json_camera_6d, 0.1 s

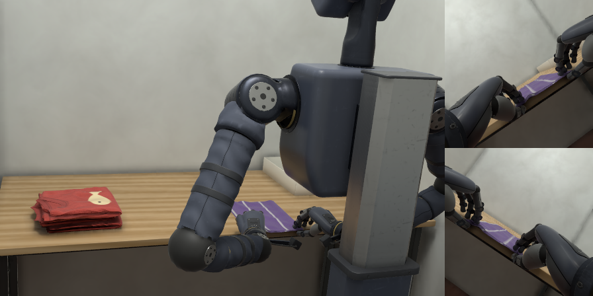R 229 242 1589, -51 46 73, -27 -89 37, 7, tips 16 37 125, 22 58 127, 4 60 127, -13 58 121, -28 58 109. L 94 245 1545, -3 46 89, 2 89 -46, 10, tips 15 -37 125, 21 -60 127, 4 -63 126, -12 -57 122, -28 -58 109. Base. Camera 610, 7 -97 -24
{"right": {"position": [0.229, 0.242, 1.589], "rotation": [-0.816, 0.013, -0.578, -0.275, -0.889, 0.368], "gripper": 0.007, "thumb": [0.016, 0.037, 0.125], "index": [0.022, 0.058, 0.127], "middle": [0.004, 0.060, 0.127], "ring": [-0.013, 0.058, 0.121], "little": [-0.028, 0.058, 0.109]}, "left": {"position": [0.094, 0.245, 1.545], "rotation": [1.000, -0.002, 0.030, 0.015, 0.890, -0.457], "gripper": 0.010, "thumb": [0.015, -0.037, 0.125], "index": [0.021, -0.060, 0.127], "middle": [0.004, -0.063, 0.126], "ring": [-0.012, -0.057, 0.122], "little": [-0.028, -0.058, 0.109]}, "base": [0.000, 0.000, 0.000]}

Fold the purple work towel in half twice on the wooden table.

{"right": {"position": [0.229, 0.242, 1.586], "rotation": [-0.814, 0.015, -0.581, -0.248, -0.912, 0.325], "gripper": 0.000, "thumb": [0.015, 0.042, 0.125], "index": [0.021, 0.055, 0.126], "middle": [0.004, 0.052, 0.126], "ring": [-0.013, 0.053, 0.121], "little": [-0.028, 0.053, 0.109]}, "left": {"position": [0.096, 0.244, 1.544], "rotation": [1.000, 0.008, 0.019, 0.001, 0.916, -0.402], "gripper": 0.004, "thumb": [0.015, -0.040, 0.124], "index": [0.021, -0.055, 0.125], "middle": [0.004, -0.060, 0.125], "ring": [-0.012, -0.054, 0.121], "little": [-0.028, -0.054, 0.109]}, "base": [0.000, 0.000, 0.000]}
